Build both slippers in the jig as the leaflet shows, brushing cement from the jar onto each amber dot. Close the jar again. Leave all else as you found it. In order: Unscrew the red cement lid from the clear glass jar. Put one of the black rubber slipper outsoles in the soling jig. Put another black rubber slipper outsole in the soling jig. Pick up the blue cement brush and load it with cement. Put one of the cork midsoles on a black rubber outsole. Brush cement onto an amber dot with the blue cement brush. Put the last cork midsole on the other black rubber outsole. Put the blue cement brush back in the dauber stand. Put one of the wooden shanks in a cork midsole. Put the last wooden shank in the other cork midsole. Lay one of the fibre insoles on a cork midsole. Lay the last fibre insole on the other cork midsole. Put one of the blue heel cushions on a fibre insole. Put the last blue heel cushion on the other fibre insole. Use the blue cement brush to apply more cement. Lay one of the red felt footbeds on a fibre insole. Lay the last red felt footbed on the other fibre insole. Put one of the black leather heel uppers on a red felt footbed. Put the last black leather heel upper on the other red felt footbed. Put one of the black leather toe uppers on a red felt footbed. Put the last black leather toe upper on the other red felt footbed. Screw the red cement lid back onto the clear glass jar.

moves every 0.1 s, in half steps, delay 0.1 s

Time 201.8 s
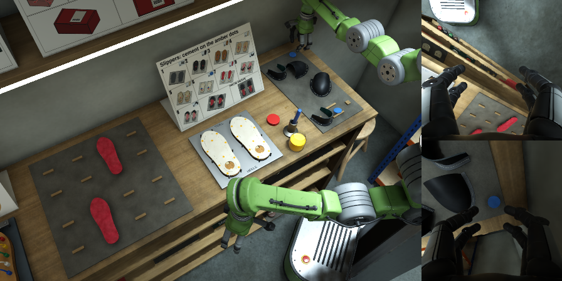C556 R602777566500600500473500596044t518470647i518530646m482530647r482470647e635707496 L520750340500600500456500410095t519556647i518445647m482444646r482556647e592714343

R501498496
hold
hold
R501506498500506500500
R503518500500516500500
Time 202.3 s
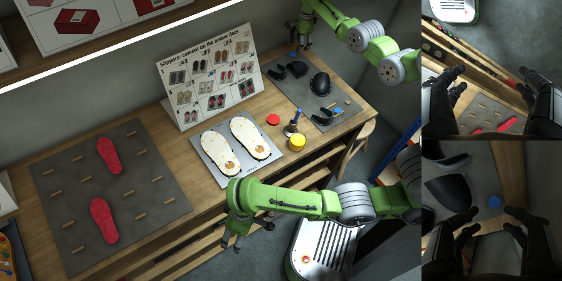C556 R602777566500600500474500597044t518470647i518530646m482530647r482470647e635707496 L520750340500600500456500410095t519556647i518445647m482444646r482556647e592714343

R506530500500532500500
R504536501500542500500
R503540500500530500500
R503538500502514501500
R503530497
